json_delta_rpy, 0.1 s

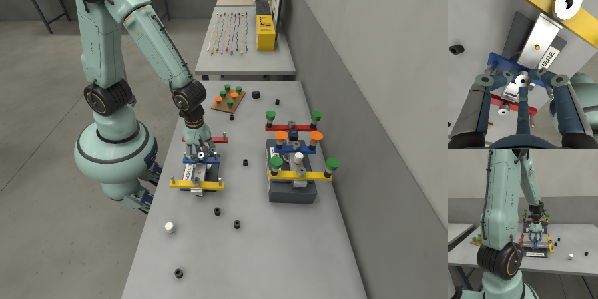R 300 -124 103, 1 0 -100, -100 6 -1, 21, tips 0 -19 147, 16 8 146, -16 9 146. Base. Camera 450 -675 723, -8 68 -73, 100 8 -3

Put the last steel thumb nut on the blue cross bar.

{"arm": {"position": {"x": -0.1, "y": 0.2, "z": 0.6}, "rotation": {"roll": 0.0, "pitch": 0.0, "yaw": -1.0}, "grip": 0.14, "thumb": {"thumb_x": 0.0, "thumb_y": -4.1, "thumb_z": 1.1}, "index": {"index_x": 4.0, "index_y": 3.0, "index_z": 1.0}, "middle": {"middle_x": -4.1, "middle_y": 3.0, "middle_z": 1.0}}}
